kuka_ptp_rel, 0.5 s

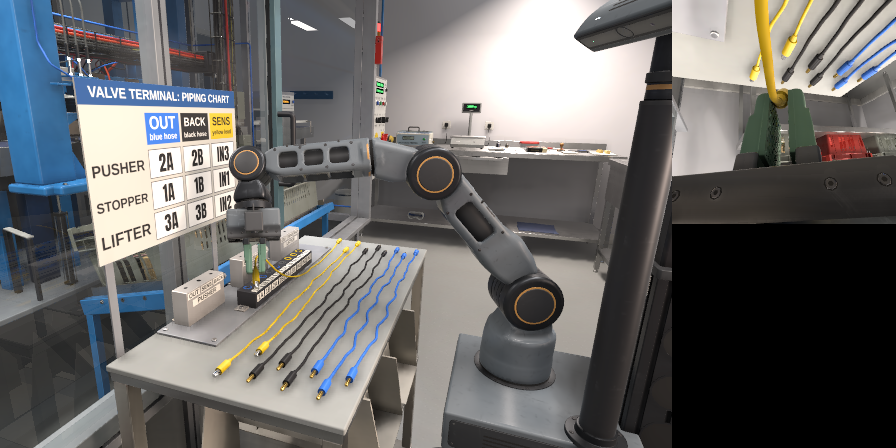R joints -18 33 63 26 90 74, 528 240 134, -24 38 -90, -84 -54 0, 11. Torso joints 297. Base. Camera 139 861 408, 34 -90 -26, -93 -36 1

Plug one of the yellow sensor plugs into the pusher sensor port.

PTP_REL {A1 -3.91, A2 1.03, A3 -9.95, A4 -17.23, A5 5.93, A6 -13.15}
GRIP(0.0)
